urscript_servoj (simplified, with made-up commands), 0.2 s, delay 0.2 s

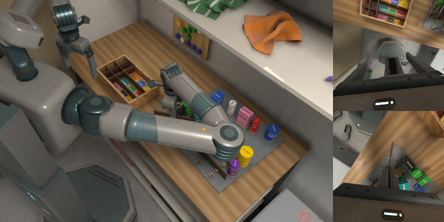R joints 77 79 -77 142 -94 94 -36, 373 -382 153, 1 -5 -100, 99 16 0, 3. L joints 110 11 -71 136 -60 91 -52, 284 10 339, 0 0 -100, 0 -100 0, 128. Torso joints 688. Base. Camera -333 -711 1177, 55 28 -79, 46 -89 0
right: servoj([1.3391, 1.3710, -1.3517, 2.4766, -1.6404, 1.6376, -0.6322])
right: rq_move(249)
left: servoj([1.9214, 0.1999, -1.2470, 2.3790, -1.0531, 1.5800, -0.9033])
left: rq_move(0)
set_torso([0.688])
set_base([0.000, 0.000, 0.0000])

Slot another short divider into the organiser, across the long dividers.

right: servoj([1.3862, 0.9988, -1.3486, 2.4173, -1.6299, 1.7383, -0.6362])
right: rq_move(255)
left: servoj([1.9221, 0.1988, -1.2466, 2.3797, -1.0526, 1.5788, -0.9016])
set_base([0.000, 0.000, 0.0002])
